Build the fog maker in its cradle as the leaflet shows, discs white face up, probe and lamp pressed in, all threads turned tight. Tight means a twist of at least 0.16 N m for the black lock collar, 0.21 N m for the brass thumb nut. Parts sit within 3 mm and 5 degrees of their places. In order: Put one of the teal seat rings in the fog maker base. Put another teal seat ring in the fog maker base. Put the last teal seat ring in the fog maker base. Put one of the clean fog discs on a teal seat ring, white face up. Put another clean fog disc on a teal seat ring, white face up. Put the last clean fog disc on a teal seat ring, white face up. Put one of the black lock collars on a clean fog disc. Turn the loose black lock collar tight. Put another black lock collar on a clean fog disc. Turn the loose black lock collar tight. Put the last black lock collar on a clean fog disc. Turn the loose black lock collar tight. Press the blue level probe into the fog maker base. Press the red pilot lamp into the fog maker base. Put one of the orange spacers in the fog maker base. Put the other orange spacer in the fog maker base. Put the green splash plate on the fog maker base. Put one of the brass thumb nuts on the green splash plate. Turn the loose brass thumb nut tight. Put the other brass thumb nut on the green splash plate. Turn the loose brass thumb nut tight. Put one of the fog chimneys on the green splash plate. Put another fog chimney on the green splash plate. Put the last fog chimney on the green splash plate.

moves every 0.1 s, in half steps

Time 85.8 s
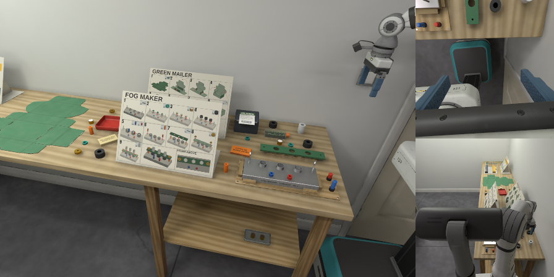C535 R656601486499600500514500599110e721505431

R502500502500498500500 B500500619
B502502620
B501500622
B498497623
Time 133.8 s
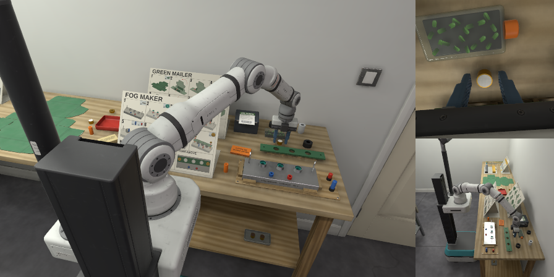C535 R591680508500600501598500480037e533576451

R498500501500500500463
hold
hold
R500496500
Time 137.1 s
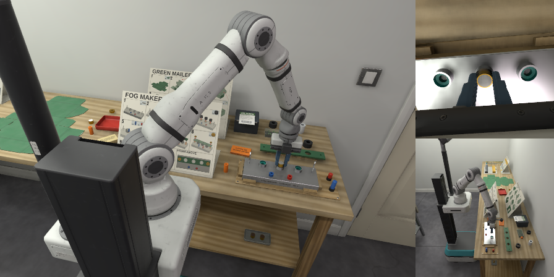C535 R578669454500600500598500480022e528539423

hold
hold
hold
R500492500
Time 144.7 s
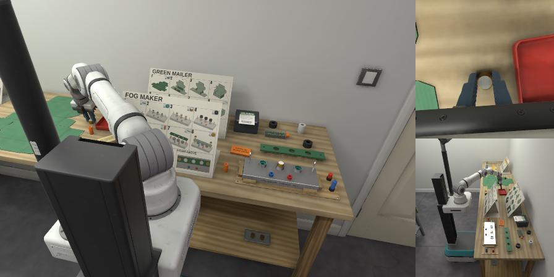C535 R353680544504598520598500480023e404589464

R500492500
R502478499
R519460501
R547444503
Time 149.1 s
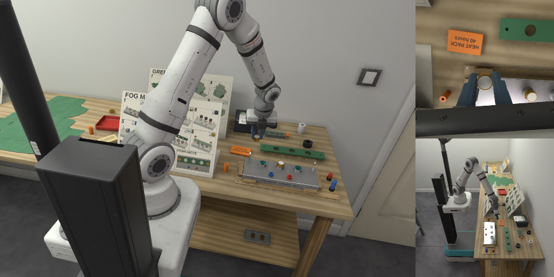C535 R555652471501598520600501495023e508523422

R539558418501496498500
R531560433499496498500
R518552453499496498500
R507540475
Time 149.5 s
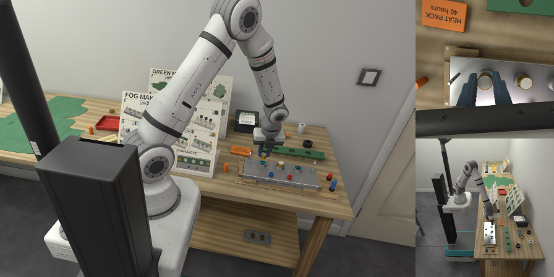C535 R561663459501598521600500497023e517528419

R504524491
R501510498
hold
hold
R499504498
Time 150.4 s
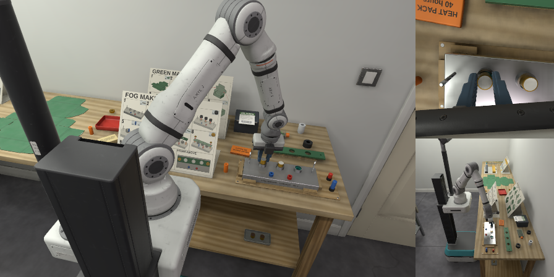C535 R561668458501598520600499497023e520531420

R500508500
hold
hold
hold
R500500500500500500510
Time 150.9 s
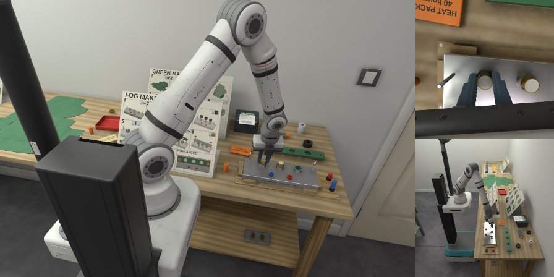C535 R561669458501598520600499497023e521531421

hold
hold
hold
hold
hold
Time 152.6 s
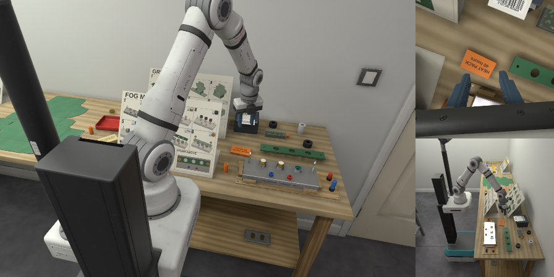C535 R543647495504599514596492527044e501525432

R420484583494474493500
R411488575494474493500
R404490565494474493500
R400494556494474493500
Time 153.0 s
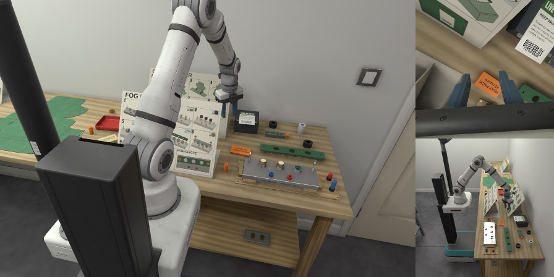C535 R525645510507599510589489545044e492526439

R393496549494476493500
R392498544492476494500
R390500538493476496500
R389502532493478496500
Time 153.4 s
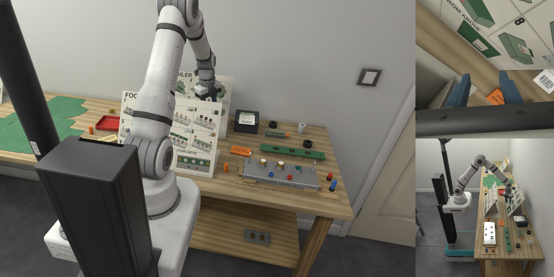C535 R503645518510599506580489559044e481527445

R385504527494480495500
R384504525494480495500
R384504523493480496500
R386504522493480496500
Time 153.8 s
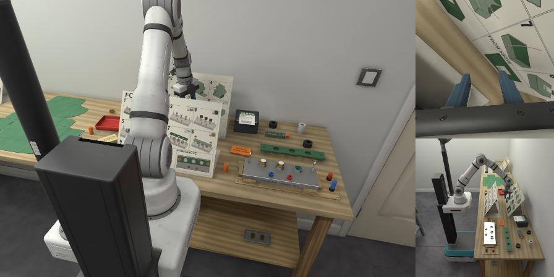C535 R479645523513599503570489570044e469528449

R385506521493480498500
R385506521493480498500
R385506521493480498500
R386508522493482496500
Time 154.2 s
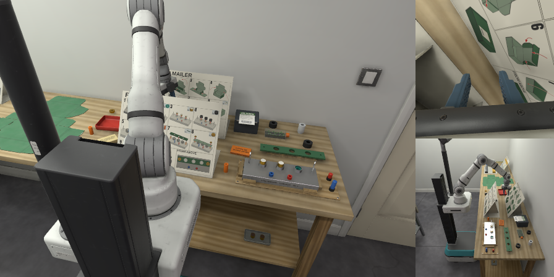C535 R456647527515599500559491580044e458532453

R384510523493482496500
R384512525493482498500
R387514526493482498500
R390516531491482498500
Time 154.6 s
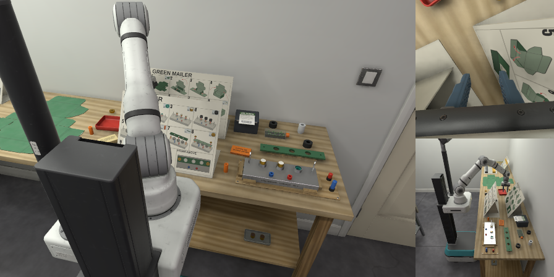C535 R436649532518598497550494586044e445540458

R395522539491482496500
R404532550491482496500
R430542562492484494500
R465554575492490494500
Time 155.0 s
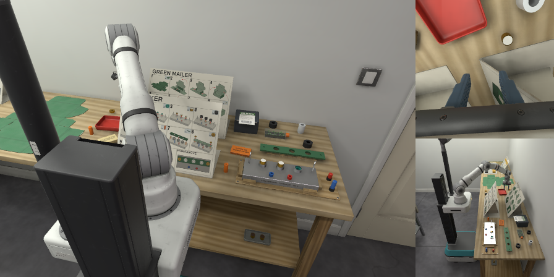C535 R416656543522597492538498592044e434557467

R501560575494494495500
R525562566496498495500
R530550547
R522538525
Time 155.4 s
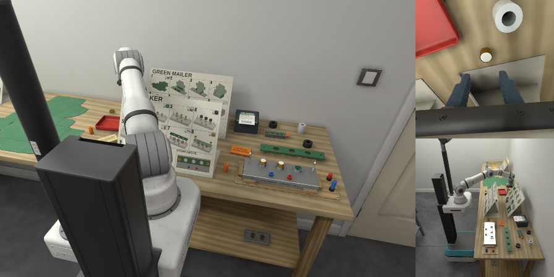C535 R420667555525596490537500593044e433580477

R510522512
hold
hold
R500500500
hold
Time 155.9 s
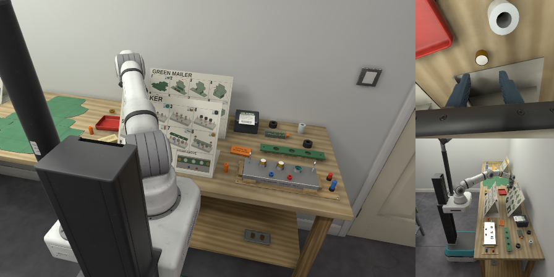C535 R420669556525596490537500593044e434583478

R499502498
R498510499
R496522499
R493538498
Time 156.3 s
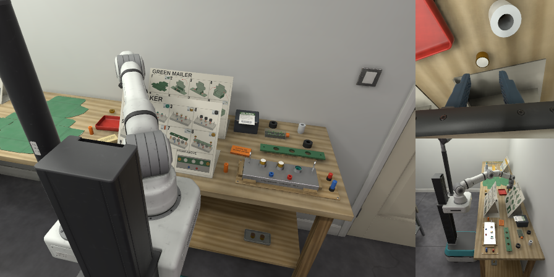C535 R420671555525596490537500593044e433584478

R493546498
R495540497
R498528501
R500514500
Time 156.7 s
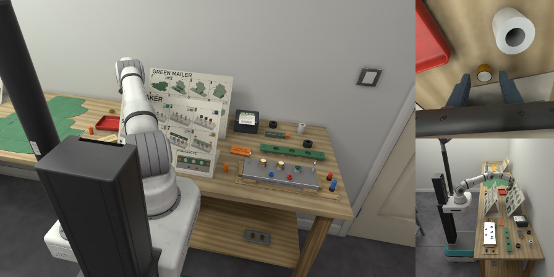C535 R419678555525596490537500593044e432589479

hold
hold
hold
hold
R500498500500500500460
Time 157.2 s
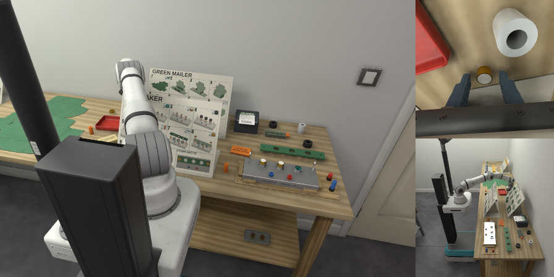C535 R419680555525596491537500593044e432590479

R500498500500500500460
R500498500500500500460
R499500498500500500467
hold
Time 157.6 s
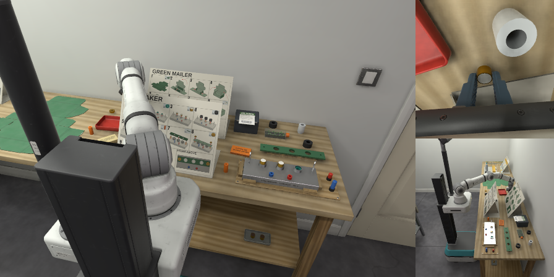C535 R419680555525596491537500593023e432590479

hold
R499492498
R497480497
R488460481498502501500
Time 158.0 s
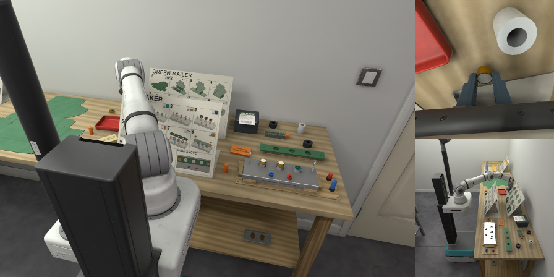C535 R419678555525596491537500593022e432588478

R474444453499504502500
R475436428497506505500
R491436411497510505500
R524446410497514505500
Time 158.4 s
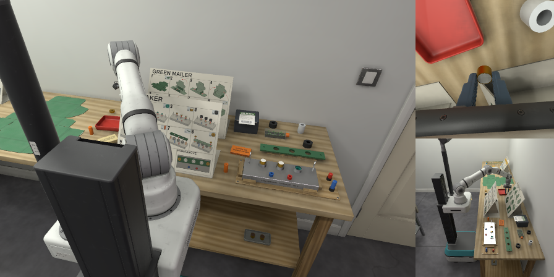C535 R415667542522597488541501591022e432568472

R558456421497518505500
R589470435497520505500
R608480450499520504500
R614486461499520502500
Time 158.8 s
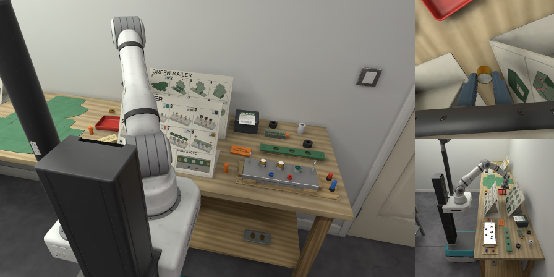C535 R427661530518597485550504586022e441549465

R615490467500520500500
R616492471500522500500
R619494472500520500500
R618494475500520500500
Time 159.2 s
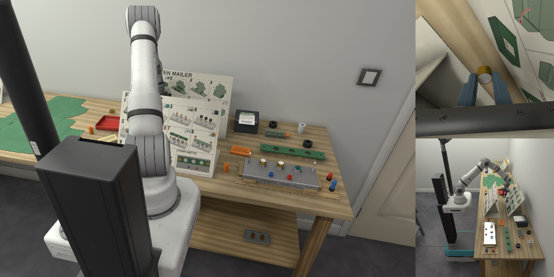C535 R454658523514598483564504577022e455542462

R618498475500520500500
R618498475500522500500
R618498474500522500500
R617498473500522500500
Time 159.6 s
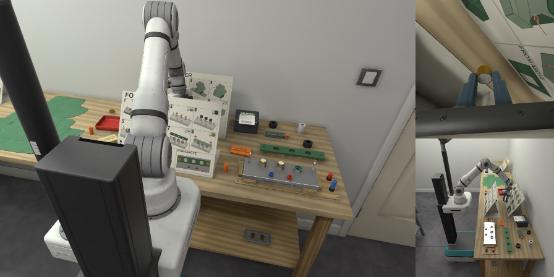C535 R477658518511598481574505567022e468539460

R616498471500522500500
R615498467500522500500
R614498463498524499500
R612498462498524499500
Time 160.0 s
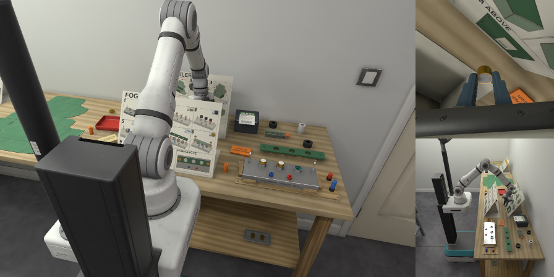C535 R501658511507598480584505554022e481538457

R611498458498526499500
R611498453499526498500
R610498448499526498500
R607498444499526498500
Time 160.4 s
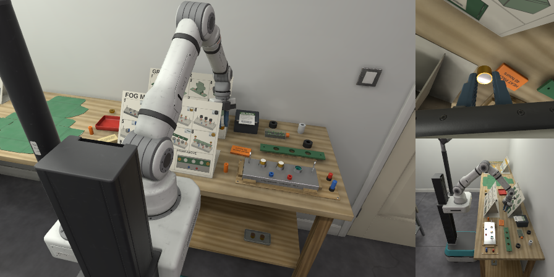C535 R523658502504597478592505538022e494538452

R604500441498526499500
R603500437497526497500
R600502434497526497500
R598502430497526497500
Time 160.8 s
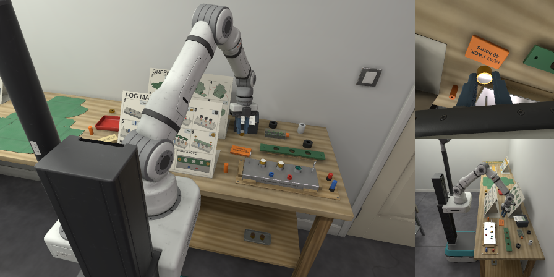C535 R542658492501597476597504523022e506539447

R596502429498524499500
R596502429497522497500
R595504427499522496500
R593506425499522496500
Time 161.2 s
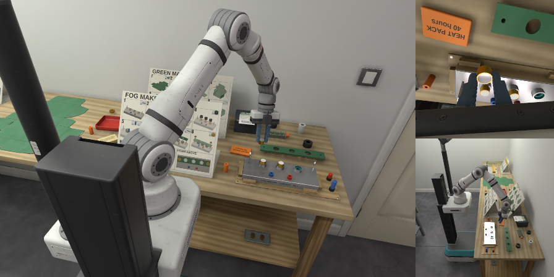C535 R564659476498597475600503504022e517541440

R592508423497522497500
R592510422497520497500
R590512422497520497500
R585514426499518496500
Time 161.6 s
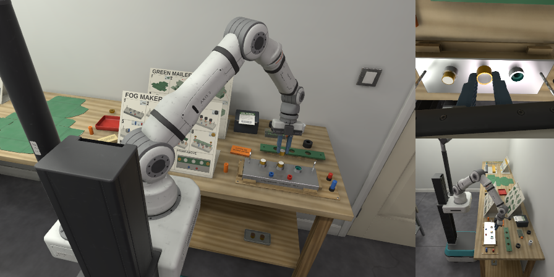C535 R582661460496596474599501489022e528545432

R575516435499516496500
R557518450499512498500
R535518469498508499500
R516514483
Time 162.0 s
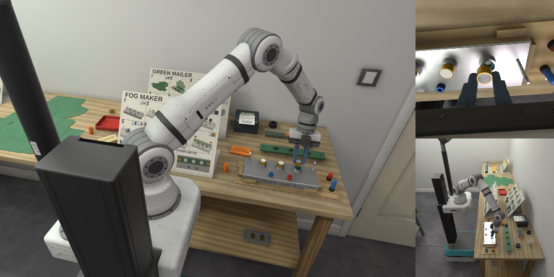C535 R594664450494596474598500480022e535550427

hold
hold
hold
hold
R501504502
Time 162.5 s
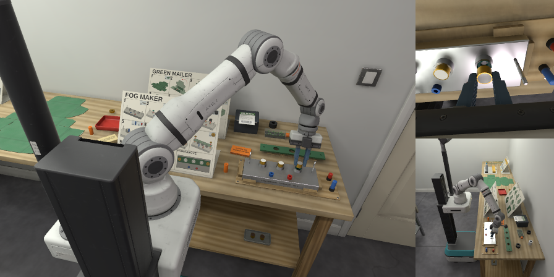C535 R595665449495596473598500480022e536550427

R501510502
R501514502
R498512501
R500510500
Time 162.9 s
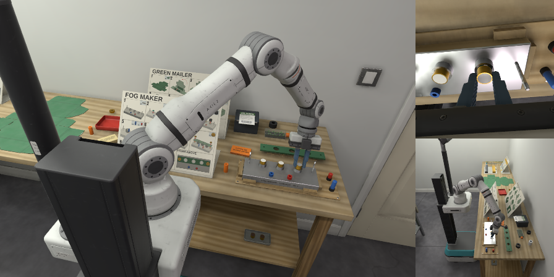C535 R595667449495596473598500480022e537552428

R500508500
R500506500
hold
hold
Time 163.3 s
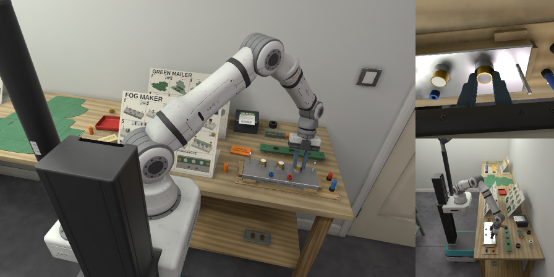C535 R595669449495596473598500480022e537552428

hold
R500500500500500500510
hold
hold
hold
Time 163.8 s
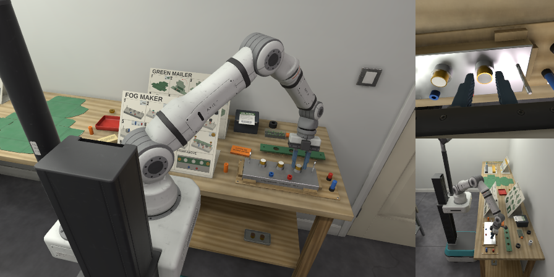C535 R595669449495596473598500480032e537552428

R500496500
R500484500
R501470502502500499500
R500466515504502499500
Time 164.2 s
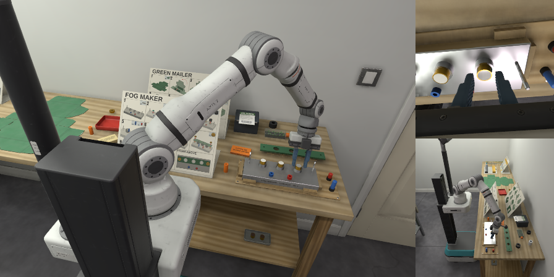C535 R595666449495596474598499480032e536551427

R503472532508502498529
R511492566515504494500
R525510593524506491500
R543518606530508489500
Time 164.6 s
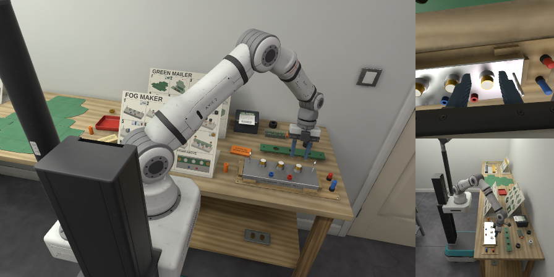C535 R597663461498599483597498477047e535551430

R561514605536510488500
R571510602538510487500
R571510600540510488500
R569512603540510488500
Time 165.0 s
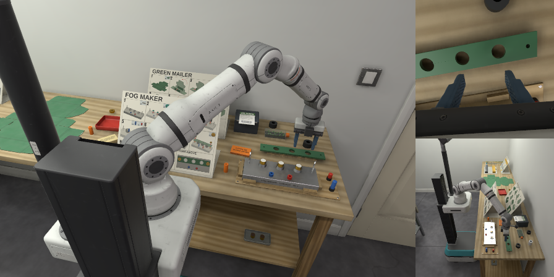C535 R610666482505600508595497470061e539561433

R568514605538510489500
R561512597531508491500
R552510581524506495500
R538510554515504496500
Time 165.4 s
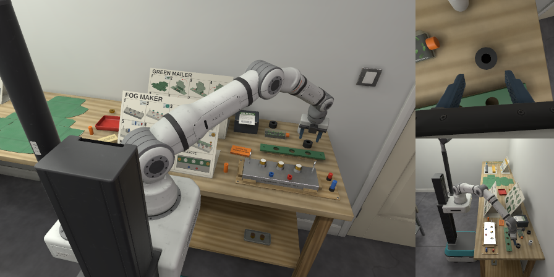C535 R622668501511595528593499464061e544576437

R524510533512502497500
R510506514
R504502505
hold
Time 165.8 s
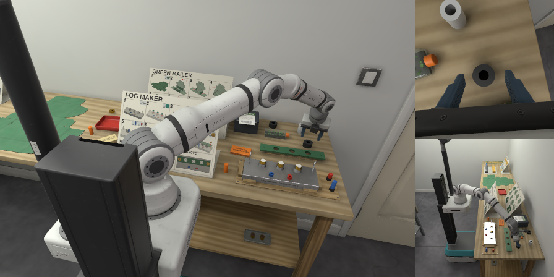C535 R625670505513594532593500463061e545581438

hold
R499514502
R499528504
R497542505
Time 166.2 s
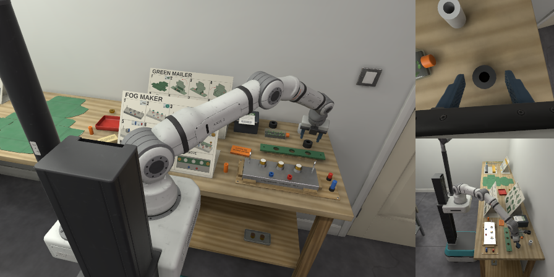C535 R625673506513594532593500463061e545583438

R499544504
R499538502
R500530500
R500516500
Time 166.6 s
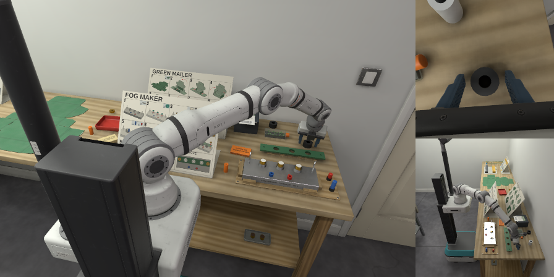C535 R624680506513594532593500463061e546588439

hold
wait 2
R500498500500500500460
R500498500500500500460
R500500500500500500460
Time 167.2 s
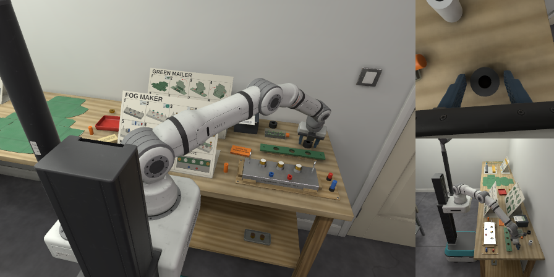C535 R624681506513594532593500463058e546589439

R499500498500500500460
R499500498500500500460
R500498500500500500460
hold
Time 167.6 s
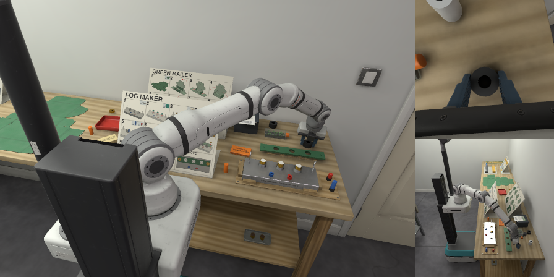C535 R624681506513594532593500463040e546589439

R500500500
R499492498
R496478495
R482462482
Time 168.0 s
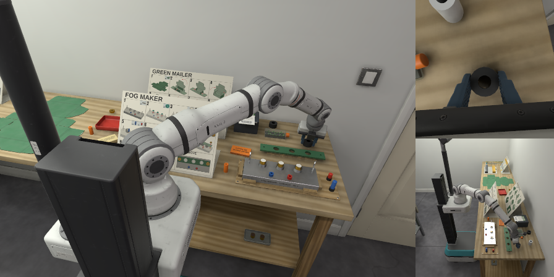C535 R624679506513594532593500463040e546587439

R461452459500496500500
R440448436500494500500
R425456422500492500500
R417466416499492502500
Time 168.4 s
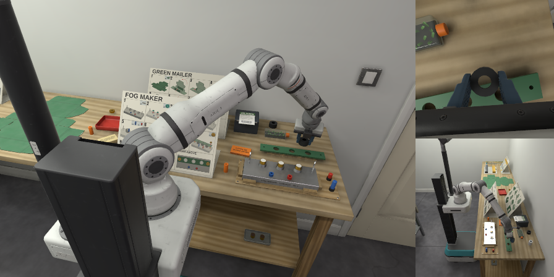C535 R614670495513594533594499466040e541564433

R416476412499490502500
R418480409499490502500
R416482410499490502500
R416482412501490502500
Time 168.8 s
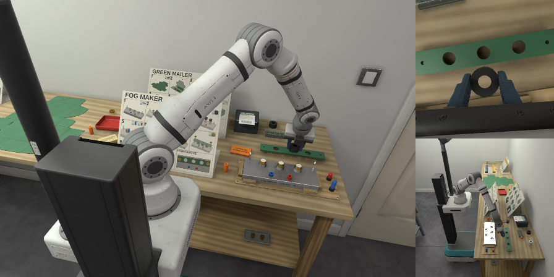C535 R597665477510594533596500472040e534546424

R418486411500490500500
R425492413500490500500
R436500421498492501500
R451508439
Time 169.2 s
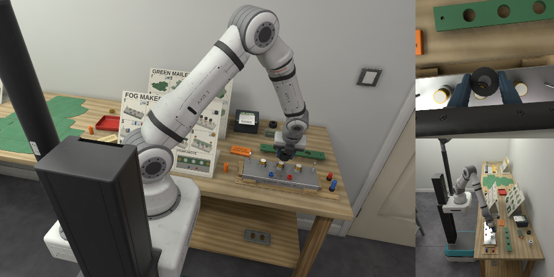C535 R582664460508594534598499478040e528534415

R471516463500496500500
R486516481
hold
hold
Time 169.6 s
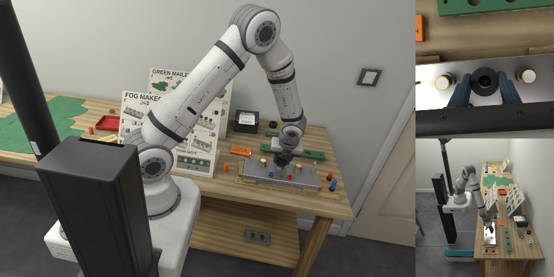C535 R578666454508594534598499480040e528533413

hold
R500508500498500501500
R500514500
R500518500
R500514500
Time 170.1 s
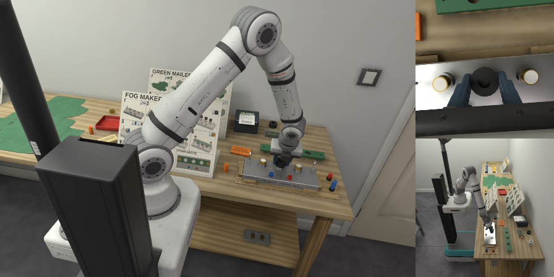C535 R578668454508594533598499480040e529535414

hold
R500502500
hold
hold
R500500500500500500510
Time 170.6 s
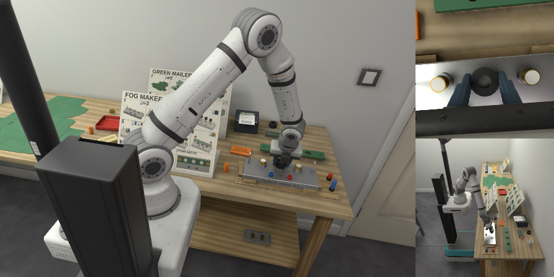C535 R578669454508594533598499480040e529535414

R500500500500500500508
hold
hold
R500500500494482502500
